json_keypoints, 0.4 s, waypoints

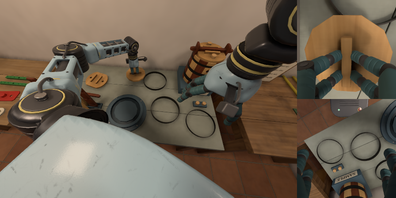R 305 -31 378, 0 0 -100, 0 100 0, 112, tips 19 -66 131, 19 66 131, -19 66 131, -19 -66 131. L 538 419 80, 5 5 -100, -78 -62 -7, 9, tips 19 12 129, 19 -13 130, -19 -13 130, -19 12 130. Base. Head 32 59. Camera 111 37 627, 43 27 -86, 52 -85 0
{"right": {"points": [305.3, -31.2, 497.6, 305.1, -97.3, 377.8, 305.1, 34.4, 377.5], "thumb": [18.6, -65.9, 131.2], "index": [18.6, 65.7, 131.2], "middle": [-18.6, 65.7, 131.2], "ring": [-18.6, -65.7, 131.2]}, "left": {"points": [531.9, 413.2, 199.9, 527.0, 410.1, 79.2, 549.4, 427.7, 81.2], "thumb": [18.6, 12.1, 128.6], "index": [18.6, -12.7, 129.8], "middle": [-18.6, -12.6, 129.8], "ring": [-18.6, 12.3, 129.5]}, "base": [0.0, 0.0, 0.000], "head": [0.551, 1.035]}

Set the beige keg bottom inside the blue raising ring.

{"right": {"points": [305.0, -31.1, 497.7, 304.8, -97.2, 377.9, 304.8, 34.5, 377.6]}, "left": {"points": [532.1, 414.0, 224.1, 531.2, 412.7, 103.7, 547.0, 424.9, 105.1], "thumb": [18.6, -18.4, 108.1], "index": [18.6, 31.7, 90.1], "middle": [-18.6, 31.7, 90.1], "ring": [-18.6, -31.4, 90.8]}, "base": [0.2, -0.1, 0.000]}
